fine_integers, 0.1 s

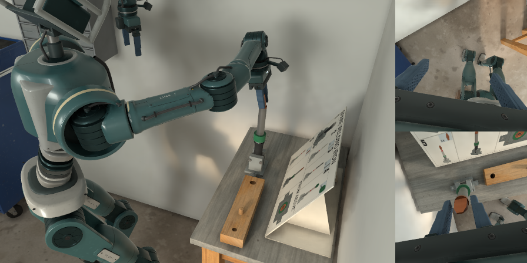R 616 -149 285, 13 -15 -98, -78 -63 -1, 33. L 320 266 397, 0 0 -100, 0 -100 0, 110. Base. Camera -70 -976 894, 38 73 -57, 88 -48 -1
61644,-14920,28542,27520,-13148,2842,3333,32018,26620,39651,31409,-2,0,11000,0,0,0

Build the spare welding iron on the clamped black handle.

61472,-14778,28742,27511,-13139,2831,7333,32034,26617,39615,31407,-2,-7,11000,2,3,3
